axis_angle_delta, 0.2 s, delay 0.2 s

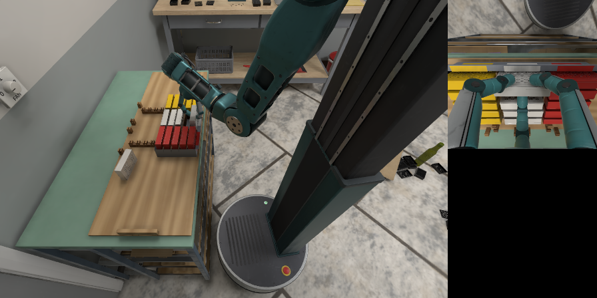R 282 -330 948, 4 0 -100, 63 78 2, 29, tips 0 -22 151, 19 11 152, -21 12 153. Base. Camera 259 310 1505, -9 -61 -78, -99 15 -1

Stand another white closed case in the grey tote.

position: 0.0 0.0 -2.0; rotation: -0.77 -0.61 0.18 0.2; gripper: 1.5; thumb: 0.0 0.3 -0.1; index: -0.4 -0.2 -0.2; middle: 0.8 -0.5 -0.3
